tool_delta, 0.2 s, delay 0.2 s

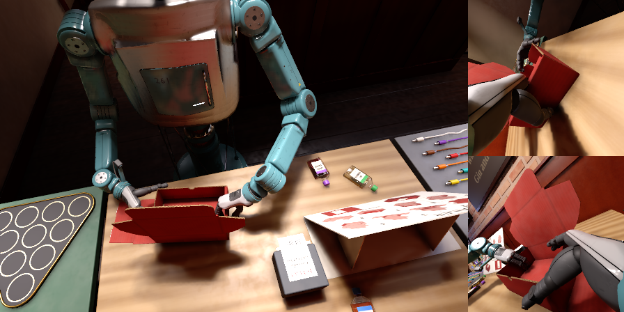R -269 736 344, 97 23 13, 17 -15 -97, 96, tips 15 -17 121, 21 109 123, 4 110 124. L -64 791 299, -13 93 -34, 99 13 -1, 3, tips 14 -41 122, 18 -59 123, 3 -59 124. Base. Camera 808, -5 82 57, 100 6 0

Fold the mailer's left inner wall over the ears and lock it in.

R498500501500501502500t502503501i500500500m498498500 L498500499508499496497t504482492i502511495m501508497
